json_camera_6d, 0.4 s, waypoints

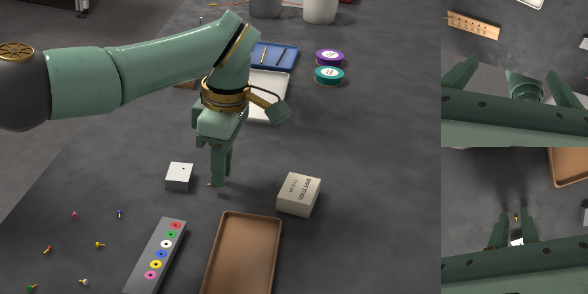R 1 39 929, -5 84 53, -30 50 -81, 20. L -72 -290 1041, -3 84 54, -9 54 -84, 110. Camera 563, 3 -84 -54
{"right": {"position": [0.001, 0.039, 0.929], "rotation": [0.954, 0.196, -0.227, -0.296, 0.498, -0.815], "gripper": 0.020}, "left": {"position": [-0.072, -0.290, 1.041], "rotation": [0.995, 0.077, -0.056, -0.088, 0.536, -0.840], "gripper": 0.110}}

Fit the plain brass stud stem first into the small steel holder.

{"right": {"position": [-0.002, 0.050, 0.935], "rotation": [0.946, 0.217, -0.243, -0.320, 0.490, -0.810], "gripper": 0.020}, "left": {"position": [-0.072, -0.290, 1.041], "rotation": [0.996, 0.076, -0.056, -0.088, 0.536, -0.840], "gripper": 0.110}}
